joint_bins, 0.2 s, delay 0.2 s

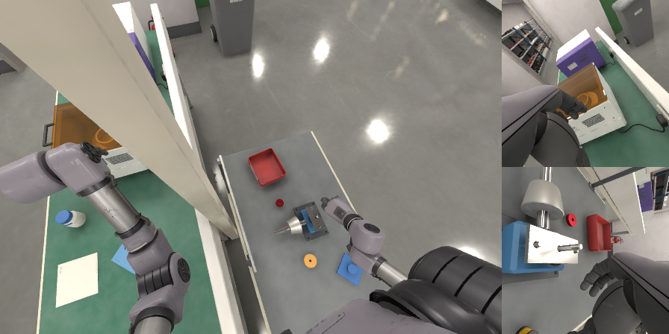R joints -52 24 108 -38 -22 15, 195 -426 122, 16 -59 -79, 89 43 -14, 58, tips 15 10 124, 24 83 125, 5 84 125, -11 40 66, -27 38 59. L joints 37 -10 99 -10 -99 -2, 607 214 428, 0 0 -100, -100 0 0, 96, tips 15 12 123, 26 -105 124, 5 -106 125, -16 -106 122, -40 -102 103. Torso joints 675. Base. Head -30 66. Camera 211 -30 945, 35 -20 -91, -50 -87 0

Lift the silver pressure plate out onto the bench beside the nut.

126 145 148 182 111 89 155 128 128 128 128 128 128 128 128 128 128 128 128 128 128 128 128 128 128 128 128 128 255 128 128 128 128 128 128 128 128 128 128 128 128 128 128 128 128 128 128 128 128 128
